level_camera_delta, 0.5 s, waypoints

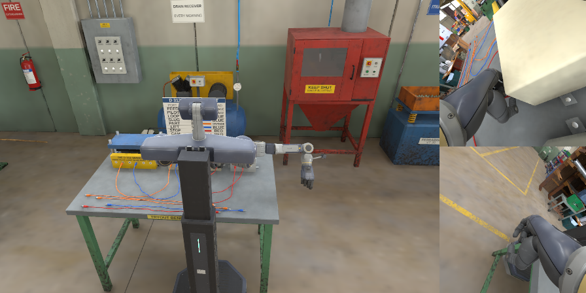R 513 1155 1438, 2 100 0, -9 0 -100, 9, tips 18 30 106, 18 64 108, 6 44 74, -10 40 66, -21 39 60. L -60 1190 1709, 0 100 4, 100 0 1, 4, tips 15 -34 106, 18 -61 109, 6 -45 63, -10 -43 56, -22 -42 51. Base. Camera 1232, -2 51 86, 100 3 0

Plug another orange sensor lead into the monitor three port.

R500500500500500500501t500500500i500499500m500500500l500500500 L499489495500500500503t500502499i499496499m500500501r500501501l500500500 B500500500
